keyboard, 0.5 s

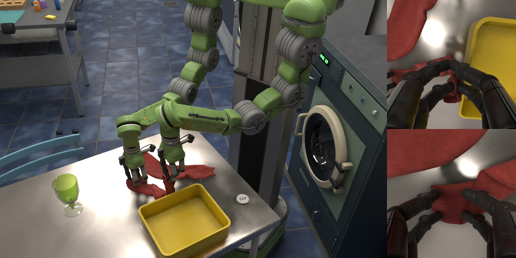R -222 995 971, 0 100 0, 53 0 -85, 29, tips 18 -23 147, 18 22 147, -18 22 147, -18 -22 147. L -75 891 894, 0 100 0, 56 0 -83, 0, tips 19 2 147, 18 -7 148, -18 -1 146, -18 14 146. Base. Camera 1016, 0 61 79, 100 0 0

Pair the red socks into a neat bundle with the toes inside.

R> d2 f5 s3 x22 thumb 0 10 0 index 0 -9 0 middle 0 -9 0 ring 0 8 -1
